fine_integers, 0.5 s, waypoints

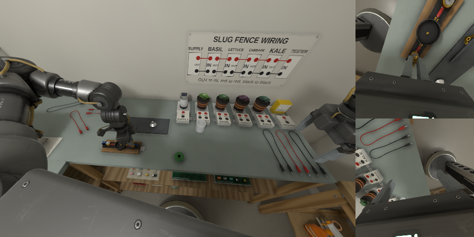R 428 -354 271, 0 0 -100, -100 -7 0, 110. L 376 335 73, 0 0 -100, 90 44 0, 12. Base. Camera 126 19 616, 64 16 -75, 24 -97 0
42835,-35438,27078,-22945,21416,46,11000,37626,33510,7337,16646,26593,27,1240,0,0,0

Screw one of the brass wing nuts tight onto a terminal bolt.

42814,-35464,27076,-22945,21416,48,11000,37595,33579,5956,16639,26601,19,23,1,0,-2
